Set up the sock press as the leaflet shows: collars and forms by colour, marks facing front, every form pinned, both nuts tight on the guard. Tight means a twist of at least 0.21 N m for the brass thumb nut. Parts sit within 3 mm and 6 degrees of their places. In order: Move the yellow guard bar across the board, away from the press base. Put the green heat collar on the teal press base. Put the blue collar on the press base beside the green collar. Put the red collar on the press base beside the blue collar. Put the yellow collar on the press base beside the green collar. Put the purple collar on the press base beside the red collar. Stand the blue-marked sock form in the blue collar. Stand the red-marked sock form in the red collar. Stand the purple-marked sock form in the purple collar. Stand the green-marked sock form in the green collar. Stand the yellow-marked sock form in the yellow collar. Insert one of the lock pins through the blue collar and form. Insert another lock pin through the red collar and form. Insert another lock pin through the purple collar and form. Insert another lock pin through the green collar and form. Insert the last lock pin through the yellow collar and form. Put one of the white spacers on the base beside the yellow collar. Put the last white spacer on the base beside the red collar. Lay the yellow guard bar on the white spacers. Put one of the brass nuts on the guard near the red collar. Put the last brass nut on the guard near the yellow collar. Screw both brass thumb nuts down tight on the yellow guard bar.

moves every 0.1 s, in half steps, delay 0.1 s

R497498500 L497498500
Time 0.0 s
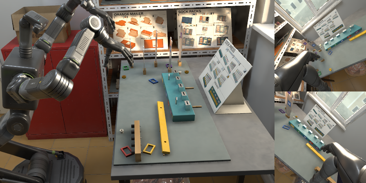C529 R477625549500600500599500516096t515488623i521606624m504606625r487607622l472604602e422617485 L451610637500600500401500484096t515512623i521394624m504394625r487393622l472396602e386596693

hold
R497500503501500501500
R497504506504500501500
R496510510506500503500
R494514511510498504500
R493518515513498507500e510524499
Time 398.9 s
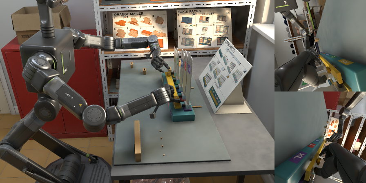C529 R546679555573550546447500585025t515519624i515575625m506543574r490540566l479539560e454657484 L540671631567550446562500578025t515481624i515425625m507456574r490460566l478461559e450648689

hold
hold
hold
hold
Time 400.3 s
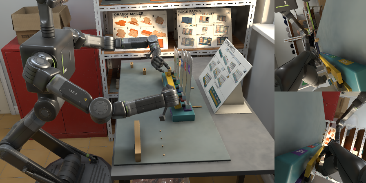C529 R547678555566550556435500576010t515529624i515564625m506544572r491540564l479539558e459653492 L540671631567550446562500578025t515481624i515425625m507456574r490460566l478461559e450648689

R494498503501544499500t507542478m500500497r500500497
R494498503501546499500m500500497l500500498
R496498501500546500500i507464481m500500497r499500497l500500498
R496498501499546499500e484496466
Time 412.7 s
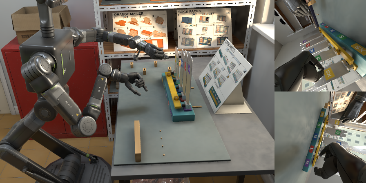C529 R504671564566550444564500577025t515519624i515575625m506544574r490540566l478539560e435686511 L543654635596529502498500600000t514462623i518451625m507456568r490459561l479460555e433636704

L496458392500500534500t500496499
L507464407500500528500
L522476437500500520500
L536488471500500511500
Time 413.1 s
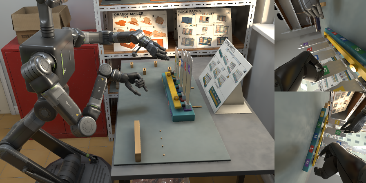C529 R504672563566550444564500577025t515519624i515575625m506544574r490540566l478539560e434686511 L542649619589546502498500600000t514462623i518451625m507456568r490459561l479460555e447639695

L541494491
L530496499
hold
hold
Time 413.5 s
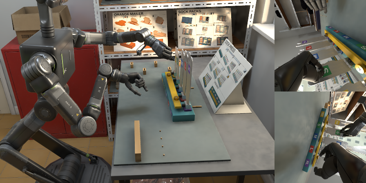C529 R505672564566550444564500577025t515519624i515575625m506544574r490540566l478539560e434686511 L550648615586550502498500600000t514462623i518451625m507456568r490459561l479460555e454639689

hold
hold
L509498497
L518498499
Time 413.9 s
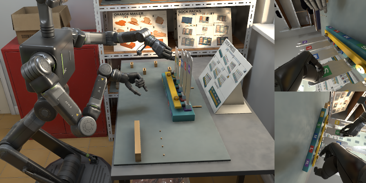C529 R504671564566550444564500577025t515519624i515575625m506544574r490540566l478539560e434686511 L550648615586550502498500600000t514462623i518451625m507456568r490459561l479460555e454639689

L520498497
L514498500i500498500
L508498500t500497499
L504496499
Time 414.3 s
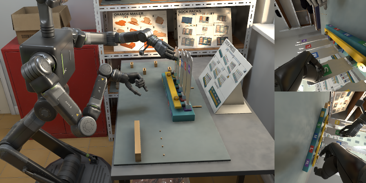C529 R505672564566550444564500577025t515519624i515575625m506544574r490540566l478539560e434686511 L553648615586550502498500600000t514462623i518451625m507456568r490459561l479460555e456639687

L503496497i500497500
Li500497500
Li500498500
Li500498500
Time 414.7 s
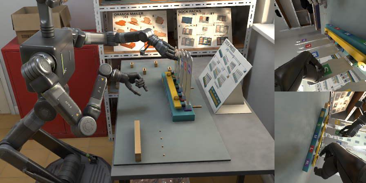C529 R505672564566550444564500577025t515519624i515575625m506544574r490540566l478539560e434686511 L554648615586550502498500600000t514462623i518451625m507456568r490459561l479460555e456639687

Li500498500
Lt500496499i500498500
Li500498500
L496498499i500498500
Li500498500
Li500498500
Li500498500
L496496499i500498500
Li500498500
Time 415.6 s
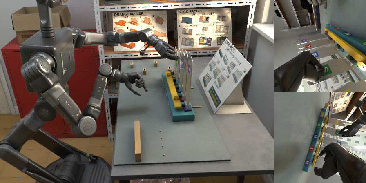C529 R505672564566550444564500577025t515519624i515575625m506544574r490540566l478539560e434686511 L554648615587550502498500600000t514462624i518451625m507456568r490459561l479460555e456639687

L494496497i500498500
L494498497i500498500
L487498498i500498500
L476498498i500498500
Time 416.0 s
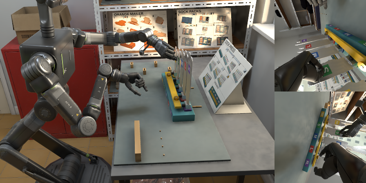C529 R505672564566550444564500577025t515519624i515575625m506544574r490540566l478539560e434686511 L553648615586550502498500600000t514462624i519451625m507456568r490459561l479460555e456639687

L453496498499502501500i500498500
L428494500496504507500i500498500
L404490507487510515500i500498500
L388488514476518527500i500498500
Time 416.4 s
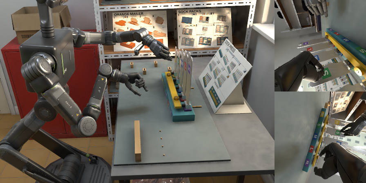C529 R505672564566550444564500577025t515519624i515575625m506544574r490540566l478539560e434686511 L544648615585552500499502600000t514462624i519451625m507456568r490459561l479460555e452639691

L380488520468524536500i500498500
L378486521464526541500i500498500
L377486519463526542500i500498500
L377486519463528542500i500498500
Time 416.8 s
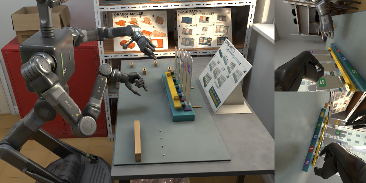C529 R504671564566550444564500577025t515519624i515575625m506544574r490540566l478539560e434686511 L521647618570567476511523597000t514462624i519451625m507456568r490459561l479460555e438634702

L380486520464528541500i500498500
L382488520464526541500i500498500
L398490516468522533500i500498500
L419492512474518528500i500498500
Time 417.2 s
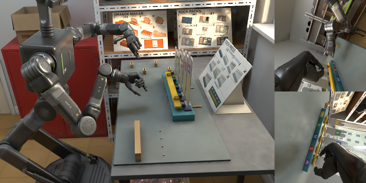C529 R504671564566550444564500577025t515519624i515575625m506544574r490540566l478539560e434686511 L500645621549574453517545588000t514462624i519451625m507456568r490459561l479460555e422628709

L450492506484514518500i500498500
L477494503i500498500
L494496500497502503500i500498500
L499498499499500501500i500498500
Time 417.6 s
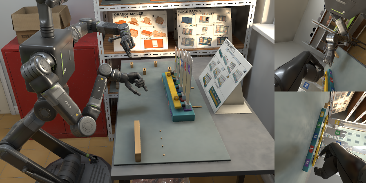C529 R504671564566550444564500577025t515519624i515575625m506544574r490540566l478539560e434686511 L488644623534573441517557580000t514462624i519451625m507456568r490459561l479460555e415622712

Li500498500
Lt500498499i500497500
Lt500502501i500490503m500501504
Lt500517503i499471504m499500521
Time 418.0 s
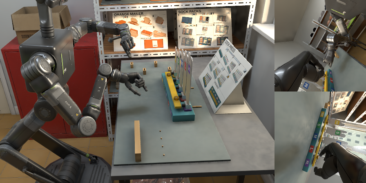C529 R504671564566550444564500577025t515519624i515575625m506544574r490540566l478539560e434686511 L488644623533573440517558580000t514462623i519451625m507456568r490459561l479460555e415621712

Lt500540502i503451501m498475548r500500502l500500501
Lt501547498i505454497m499449551r500500504l500500502
Lt501535495i505471495m501441532r500501505
Li503485496m502460509r500501503l500500502
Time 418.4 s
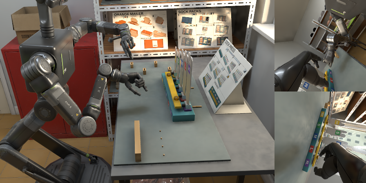C529 R504671564566550444564500577025t515519624i515575625m506544574r490540566l478539560e434686511 L488644623533573440517558580075t514504625i522403627m505423623r490459564l479460557e415622712

Lt500506498m501481500l500500502
hold
hold
Lt500499501l500501501
L504498496500498500500t500491502i500503501m500503500
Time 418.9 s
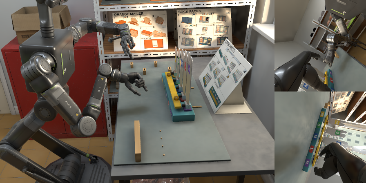C529 R504671564566550444564500577025t515519624i515575625m506544574r490540566l478539560e434686511 L488644623534573440517558580096t514514622i524393624m506394626r491460566l479460559e415622712

L519490490501490507500t500485502i500509502m500508500
L537480484503478514500i500512502m500511500
L558468474503464523500t501489501i500513501m500511500e541526488
L573462466502454528500i500510500m500511500e558522482
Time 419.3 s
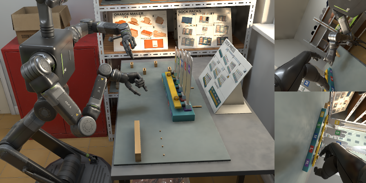C529 R504671564566550444564500577025t515519624i515575625m506544574r490540566l478539560e434686511 L491643622534575443510558581086t514502624i524402626m506401626r491460566l478461560e417624711

L580456462504450530500i500509500m500512500
L583454462505448531500t500498498i500509499m500512500
L585452462505448531500t500493499i500509499m500512499
L588452462504446533500t500490500i500510500m500512500
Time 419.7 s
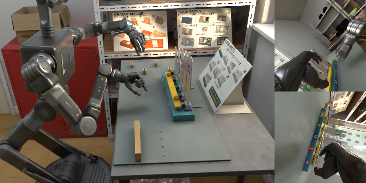C529 R504671564566550444564500577025t515519624i515575625m506544574r490540566l478539560e435686511 L506636616534583455474554580065t515496625i524415626m506416626r491460566l478461560e430628707

L588452462502446531500t500489500i500512500m500511500
L588452462502444531500t500489500i500510500m500505500
L588454462505444531500t500490500i500506500m500504500
L590454463507444533500t500498500i500502500m500503500
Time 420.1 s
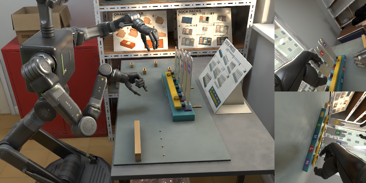C529 R504671564566550444564500577025t515519624i515575625m506544574r490540566l478539560e435686511 L522628609529590468439543566039t515483625i524429625m506429625r491460566l478461560e449626697

L588454464507446533500t501486497i499509498m500510497r500499498l501499498
L587454463504446533500t500497500i500501500m500501500r500499500l501500500
L587456463504446533500t500490498i500504499m500503499l500500499
L588456464507446533500t499503501i501496501m500495502l500500501e563422378
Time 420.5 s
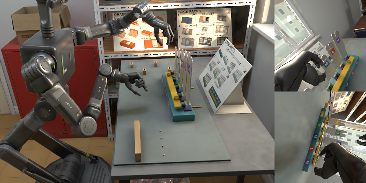C529 R505672564566550444564500577025t515519624i515575625m506544574r490540566l478539560e435686511 L537621604519596478415527544023t516474624i523435625m506436624r491460565l479461559e467617679

L584458466507448533500m500497501
L578460469505452528500
L558490471504462521500
L534528478504476513500
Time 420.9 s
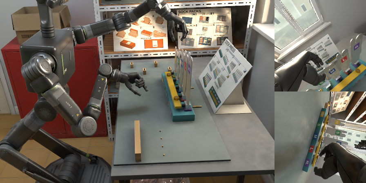C529 R505672564566550444564500577025t515519624i515575625m506544574r490540566l478539560e435686511 L555612597503599484401504509027t515474624i524432625m506432625r491459566l479461559e478602654

L514560483
L504572490501496501500
L500572492
L497566491
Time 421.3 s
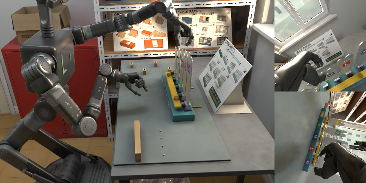C529 R505672563566550444564500577025t515519624i515575625m506544574r490540566l478539560e435686511 L560620593498599486400498498028t515475624i524432625m506431625r491459566l479461559e480604646

L497546491
hold
hold
hold
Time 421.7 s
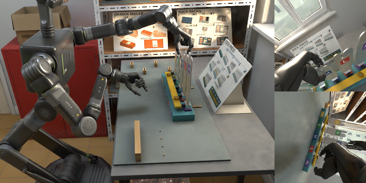C529 R505672564566550444564500577025t515519624i515575625m506544574r490540566l478539560e435686511 L560630592498599486400498498028t515475624i524432625m506431625r491459566l479461559e480609648

L497502497t500496500i500504500m500504500
L499508499500498500500t500495500i500505500m500505500
L497514497t500495500i500505500m500505500
L497514497t500496500i500506500m500506500
L497512497t500496500i500505500m500505500e500500503
